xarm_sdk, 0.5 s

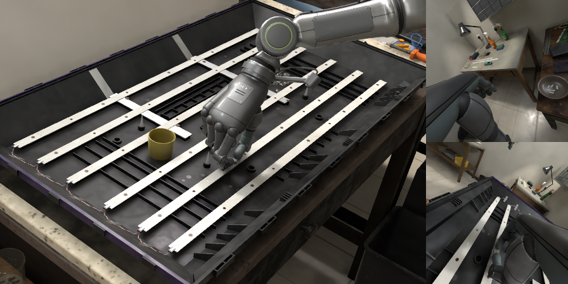R 349 -544 29, 1 2 -100, 71 70 2, 2, tips 20 40 128, 22 68 130, 8 52 78, -12 48 70, -25 47 63. L 729 265 226, 0 0 -100, -100 0 0, 114, tips 18 13 147, 25 -124 148, 5 -124 149, -15 -125 145, -33 -123 122. Camera 589 348 702, -18 -81 -56, -98 13 12
right.set_servo_cartesian([348.6, -544.1, 28.8, 178.8, -0.2, 134.8])
right.set_gripper_position(16)
right.move_thumb(20.4, 39.9, 128.0)
right.move_index(21.8, 67.6, 129.9)
right.move_middle(7.9, 52.3, 78.1)
right.move_ring(-11.7, 47.8, 70.4)
right.move_little(-25.2, 47.2, 63.5)
left.set_servo_cartesian([729.2, 265.2, 225.9, 179.9, 0.1, -90.0])
left.set_gripper_position(850)
left.move_thumb(17.9, 12.6, 147.0)
left.move_index(25.1, -124.1, 148.4)
left.move_middle(4.8, -124.5, 149.1)
left.move_ring(-14.9, -125.3, 144.6)
left.move_little(-33.4, -122.9, 122.4)

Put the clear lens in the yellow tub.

right.set_servo_cartesian([348.1, -543.4, 38.4, 178.8, -0.2, 134.8])
right.set_gripper_position(0)
right.move_thumb(21.4, 46.1, 124.9)
right.move_index(22.8, 61.0, 126.6)
right.move_middle(7.9, 53.3, 75.1)
right.move_ring(-12.5, 51.0, 66.4)
right.move_little(-25.9, 50.0, 60.8)
left.set_servo_cartesian([729.2, 265.3, 225.8, 179.9, 0.1, -90.0])
